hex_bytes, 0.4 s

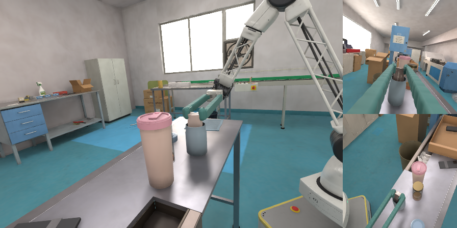R 80 178 665, -48 6 -88, -88 -3 48, 37. Camera 348, -2 25 97, 100 9 0

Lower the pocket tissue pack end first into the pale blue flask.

71D7FB807800800800CEF
